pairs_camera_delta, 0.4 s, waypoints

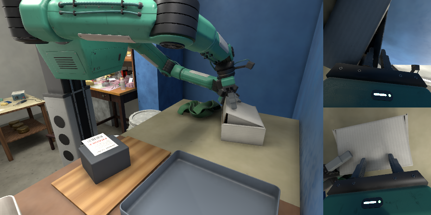R 305 -18 749, 32 91 26, -31 36 -88, 60. L 351 -21 825, 11 51 -85, 27 -84 -47, 19. Base. Camera 396, -3 -93 -37

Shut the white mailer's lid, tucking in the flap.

R: position x=+0 y=+2 z=+1 rotation rx=-0.2 ry=+0.1 rz=-0.1 | L: position x=-5 y=-26 z=+39 rotation rx=-0.1 ry=-0.1 rz=+0.1 grip=-1 | base forward=+0 left=+0 turn_left=+0.0
